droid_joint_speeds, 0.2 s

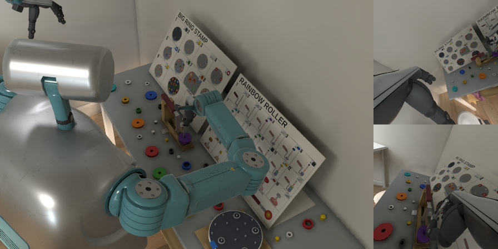R joints 79 20 -83 85 71 -48 31, 521 47 929, -20 24 -95, 77 64 0, 5, tips 18 32 106, 18 60 108, 6 44 68. L joints 75 111 -33 118 106 -82 16, 329 462 1211, 0 0 -100, -100 0 0, 96, tips 15 12 123, 21 -106 124, 4 -106 125. Torso joints 311. Base. Camera -254 -628 1975, 53 45 -72, 66 -75 1

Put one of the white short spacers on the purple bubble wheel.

[-0.33, -0.10, -0.15, -0.32, -0.15, 0.36, -0.19, 0.97, 0.000, 0.000, 0.000, 0.000, 0.000, 0.000, 0.000, 0.000, 0.000, 0.00, 0.01, -0.02, 0.01, 0.00, 0.01, 0.00, 0.00, 0.000, 0.000, 0.000, 0.000, 0.000, 0.000, 0.000, 0.000, 0.000, 0.004, 0.000, 0.000, 0.00]
